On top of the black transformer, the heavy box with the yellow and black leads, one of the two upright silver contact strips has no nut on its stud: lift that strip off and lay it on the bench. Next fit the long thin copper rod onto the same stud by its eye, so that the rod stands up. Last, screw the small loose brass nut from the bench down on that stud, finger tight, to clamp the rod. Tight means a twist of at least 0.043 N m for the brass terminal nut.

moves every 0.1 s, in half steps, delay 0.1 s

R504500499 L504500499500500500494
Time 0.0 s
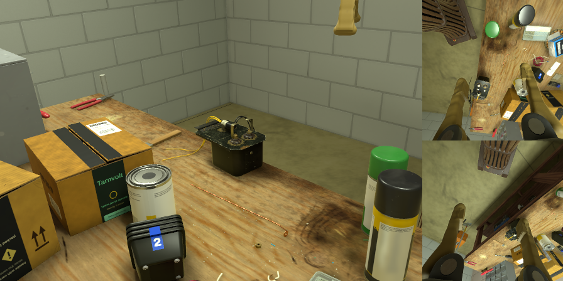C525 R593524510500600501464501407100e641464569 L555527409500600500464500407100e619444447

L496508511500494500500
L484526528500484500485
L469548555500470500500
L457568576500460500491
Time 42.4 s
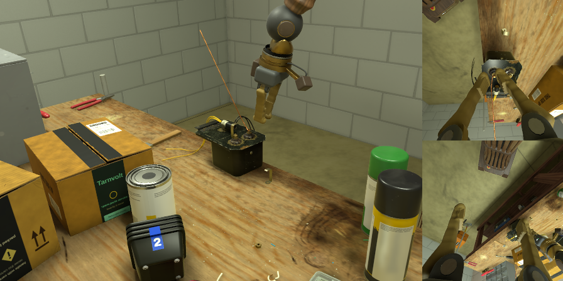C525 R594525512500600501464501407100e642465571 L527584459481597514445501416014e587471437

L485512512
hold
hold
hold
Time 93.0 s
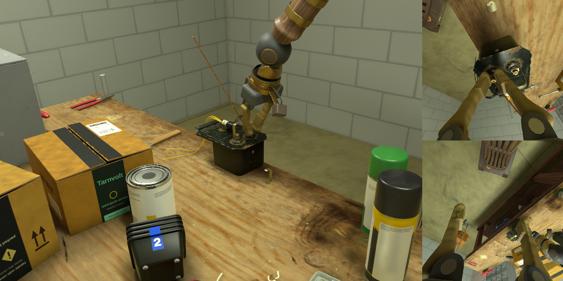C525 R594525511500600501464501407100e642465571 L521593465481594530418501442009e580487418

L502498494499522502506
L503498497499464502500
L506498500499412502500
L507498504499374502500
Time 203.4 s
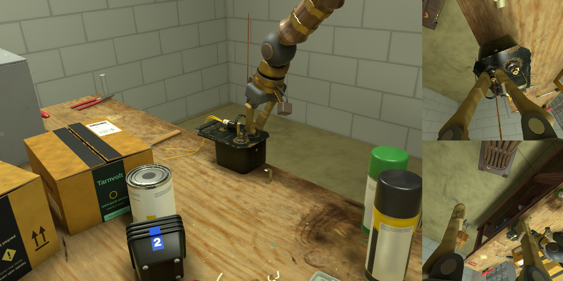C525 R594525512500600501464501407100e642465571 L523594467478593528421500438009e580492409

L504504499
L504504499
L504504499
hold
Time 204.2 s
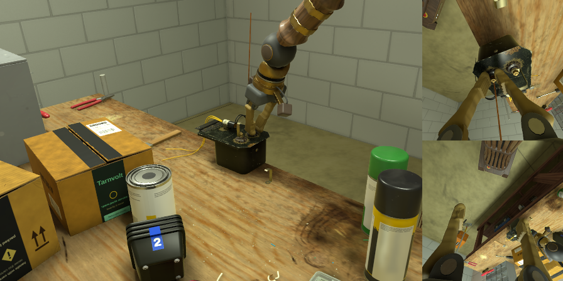C525 R594525512500600501464501407100e642465571 L523594467478593528421500438010e579493409

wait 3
L505504497
L505506497
hold
hold
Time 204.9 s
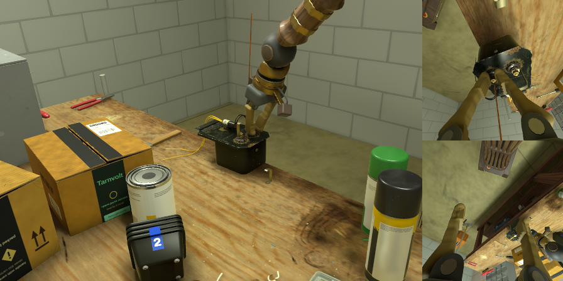C525 R594525512500600501464501407100e642465571 L523594467478593528421500438010e579493409

hold
hold
L504504499
L504506499
hold
L504506499
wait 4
L505504497
L505502497
hold
L504500499
hold
hold
L504500499500500500504
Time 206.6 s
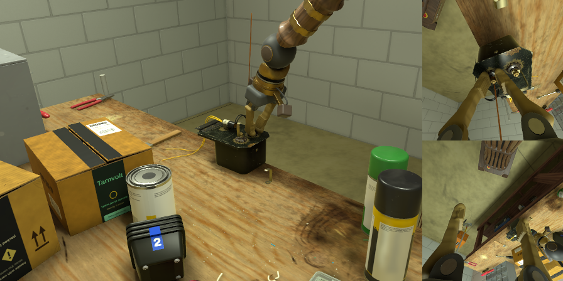C525 R594525512500600501464501407100e642465571 L523595467478594528421500438010e579493410

L504498499
hold
hold
hold
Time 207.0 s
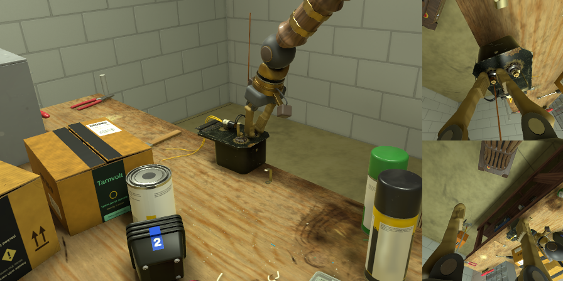C525 R594525512500600501464501407100e642465571 L522595467478594528421500438014e579493409

hold
L505496497
L505494497
L505492497
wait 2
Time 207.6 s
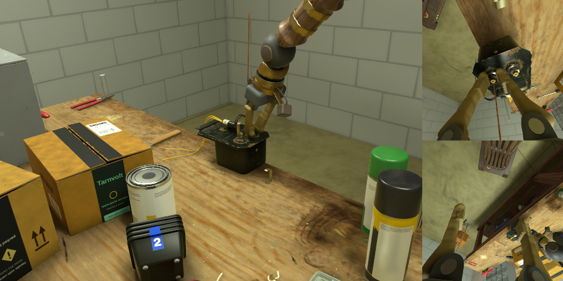C525 R594525512500600501464501407100e642465571 L522595467478594528421500438014e579493409

hold
hold
L504500499
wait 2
L506500500
L506498500499500502494
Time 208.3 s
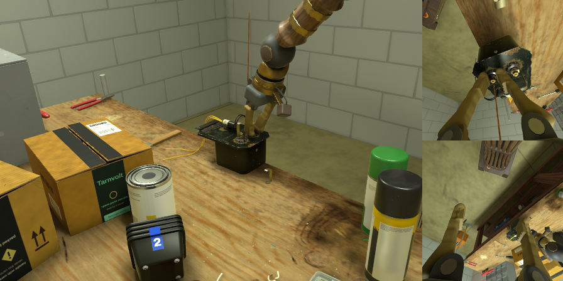C525 R594525512500600501464501407100e642465571 L522595467478594528421500438014e579493409

hold
hold
hold
hold
L504498499499500502497
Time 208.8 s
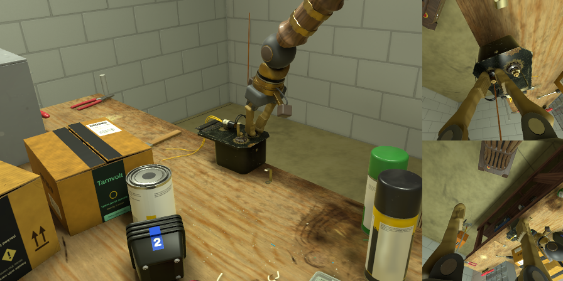C525 R594525512500600501464501407100e642465571 L523595467478594528421500438010e579493410

hold
L504500499
hold
L504502499
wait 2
L504504499
L504506499
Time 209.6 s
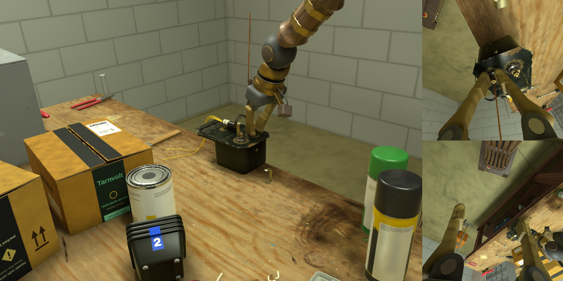C525 R594525512500600501464501407100e642465571 L523595467478593528421500438010e579493410

hold
L504508499
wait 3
L504510499
L504512499
hold
L504514499
hold
hold
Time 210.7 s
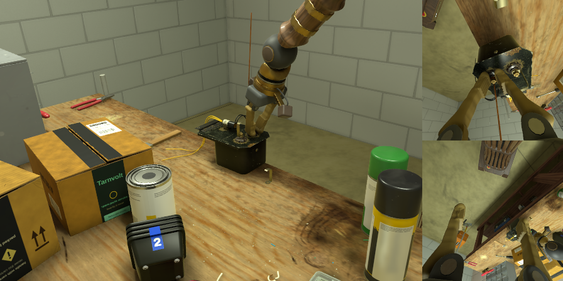C525 R594525512500600501464501407100e642465571 L523595467477593528421500438010e579493410

hold
L505516497
hold
L505518497
L505520497
hold
hold
hold
L505522497
hold
L505524497
L505526497
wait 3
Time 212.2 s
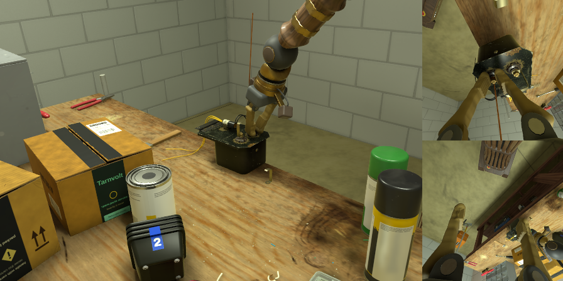C525 R595525512500600501464501407100e642465571 L523595467476593529421499438010e579493410

L505528497
hold
L505530497
L505532497
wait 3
L505528497
L505522497
L505516497
L505510497
L505506497
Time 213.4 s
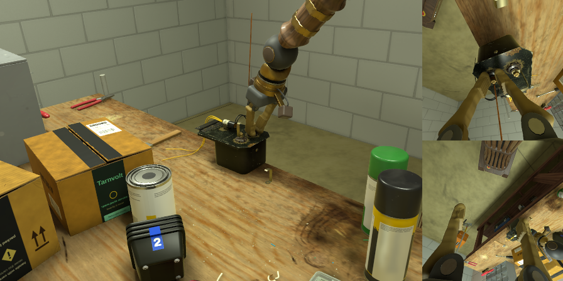C525 R594525512500600501464501407100e642465571 L523595467477593529421499438010e579493410

L505500497
L505498497
L505494497
L505492497
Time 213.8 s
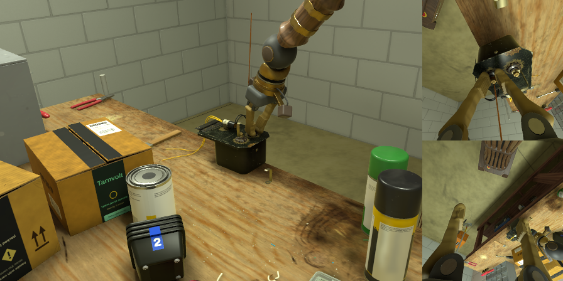C525 R594525512500600501464501407100e642465571 L523595467477593528421500438010e579492410

L505490497e489530509
Le489532507
L504488499
hold
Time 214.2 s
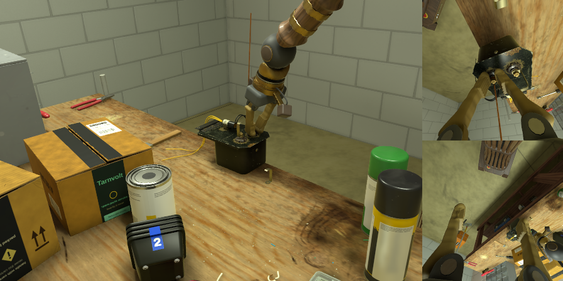C525 R594525512500600501464501407100e642465571 L523595467478594528421500438010e579493409

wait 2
L504490499
L505494497
L505498497
L505502497
L505506497
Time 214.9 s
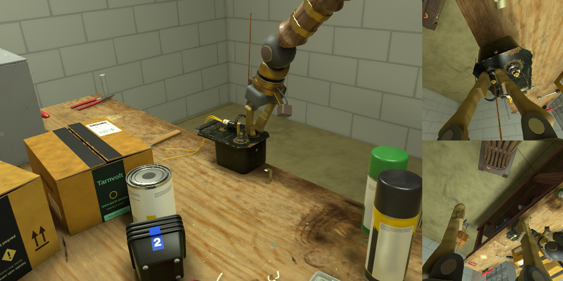C525 R594525512500600501464501407100e642465571 L523595467478594528421500438010e579493409

L505508497
hold
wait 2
L505506497
L505502497
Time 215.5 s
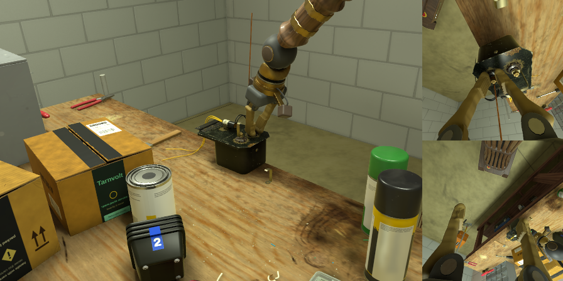C525 R594525512500600501464501407100e642465571 L523595467477593528421500438010e579493409

hold
L505500497
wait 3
L505498497498500499505
hold
hold
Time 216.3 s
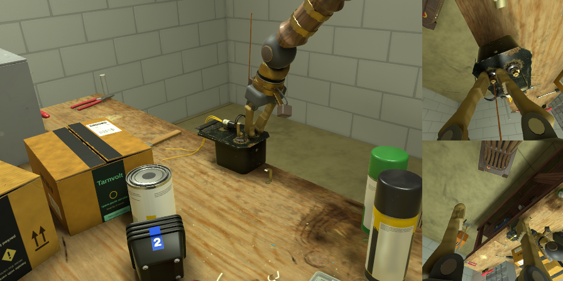C525 R594525512500600501464501407100e642465571 L522595467478593528421500438013e579493409

hold
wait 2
L506498500
L506496500
L504494499
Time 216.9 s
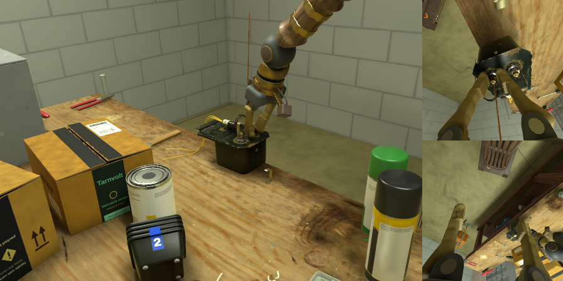C525 R594525512500600501464501407100e642465571 L522595467478594528421500438015e579493409

hold
L505494497
hold
hold
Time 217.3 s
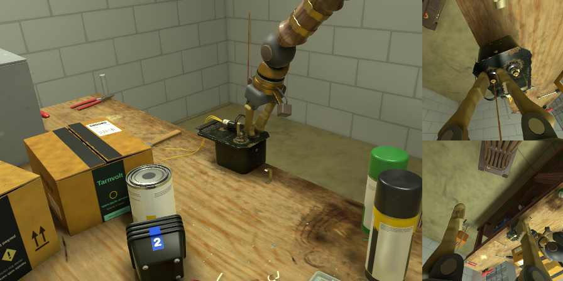C525 R594525512500600501464501407100e642465571 L522595467478594528421500438015e579493409

hold
L504496499499500502492
hold
hold
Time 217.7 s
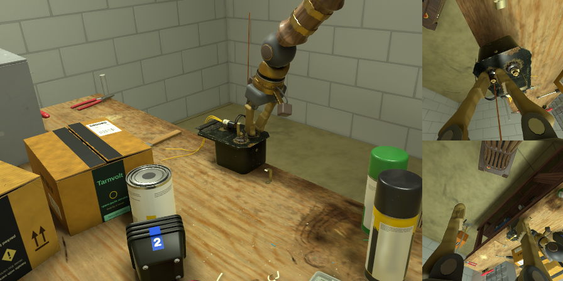C525 R594525512500600501464501407100e642465571 L523594467478594528421500438010e579493409

hold
hold
L504496499500500500497
hold
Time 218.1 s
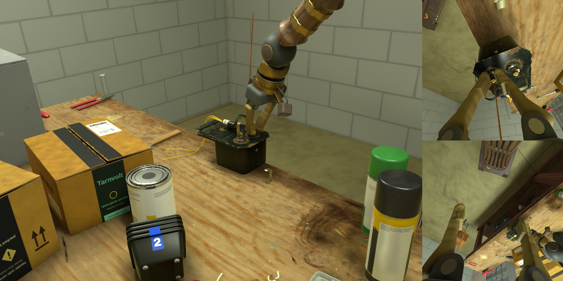C525 R594525512500600501464501407100e642465571 L523594467478594527421500438009e579493409

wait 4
L504498499
hold
hold
L504500499
L504502499
L504504499
L504506499
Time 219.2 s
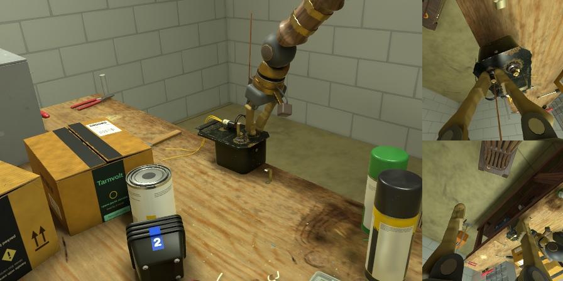C525 R594525512500600501464501407100e642465571 L523594467478594528421500438009e579493409

hold
hold
hold
L504510499
L504512499
L504514499
L504516499
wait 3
L504520499
L504522499
L504524499
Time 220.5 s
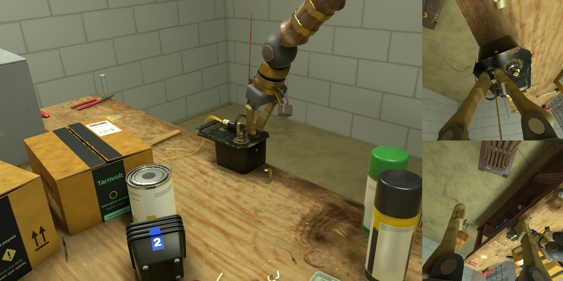C525 R594525512500600501464501407100e642465571 L523595467477593528421500438009e579493409

L504526499
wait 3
L504528499
L504532499
L504534499
L504536499
hold
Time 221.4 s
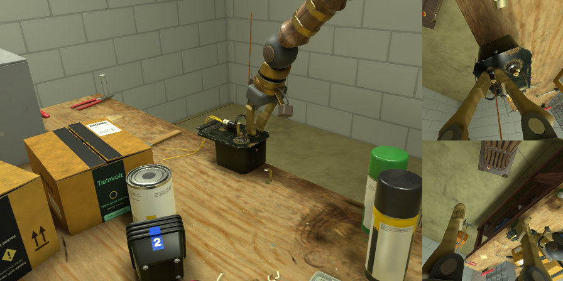C525 R595525512499600501464501407100e642465571 L523595467477593529421499438009e579493409

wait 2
L504530499
L504524499
L504518499
L504510499
L504504499
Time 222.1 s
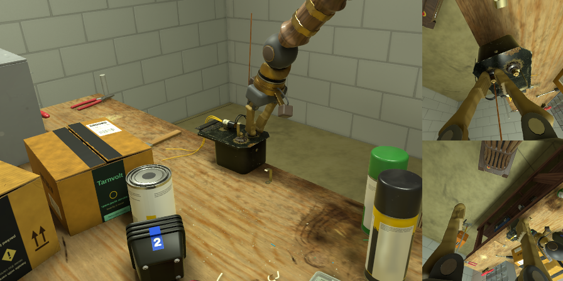C525 R594525512500600501464501407100e642465571 L523595467477593529421500438009e579493409

L504500499498500499506
L504498499
hold
hold
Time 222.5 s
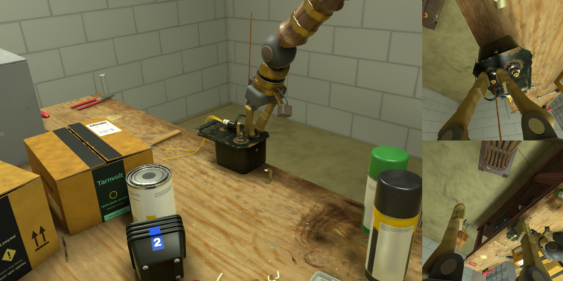C525 R594525512500600501464501407100e642465571 L522595467478593528421500438015e579493409

hold
L505498497500496500500
L504498499500492500500
L506498500499486502500
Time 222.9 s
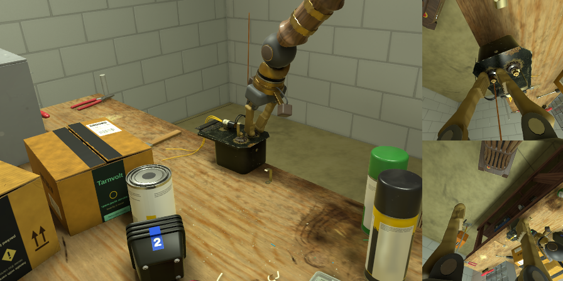C525 R594525512500600501464501407100e642465571 L522595467478593528422500438015e579493409

L506498500499482502500
L506498500497484501500
L506500500498488499500
hold
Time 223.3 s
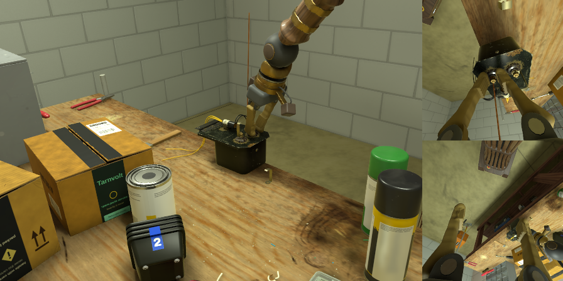C525 R594525512500600501464501407100e642465571 L523595467475593526427500431015e579490413

hold
hold
L504498499499500502495
hold
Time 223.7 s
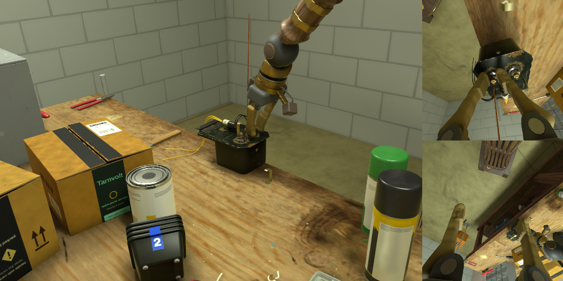C525 R594525512500600501464501407100e642465571 L523595467475594525429500429015e579489414

hold
L504498499499500502497
hold
hold
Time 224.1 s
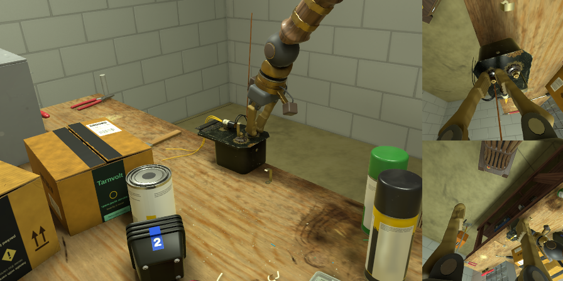C525 R594525512500600501464501407100e642465571 L523595467475594525429500430010e579489414

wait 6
L504498499500500500505
hold
hold
hold
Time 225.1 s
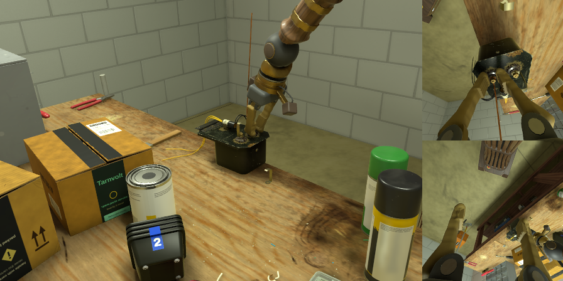C525 R594525512500600501464501407100e642465571 L522595467475594525429500430015e579489414

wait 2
L506496500
L506494500
L506490500
L506488500
